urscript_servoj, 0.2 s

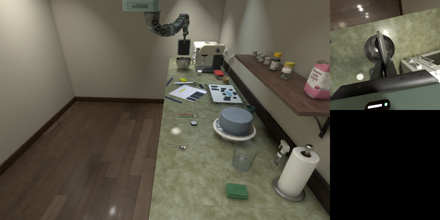R joints -29 31 -20 6 4 -36 70, 448 608 1277, 0 14 -99, -1 99 14, 14. Torso joints 588. Base. Camera 371 -1963 1727, -6 86 -50, 100 7 0
servoj([-0.5025, 0.5349, -0.3546, 0.1067, 0.0760, -0.6295, 1.2300])
rq_move(223)
set_torso([0.588])
set_base([0.000, 0.000, 0.0000])

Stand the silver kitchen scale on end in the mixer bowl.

servoj([-0.5002, 0.5342, -0.3559, 0.1087, 0.0756, -0.6310, 1.2304])
rq_move(255)
set_base([0.005, 0.023, 0.0000])
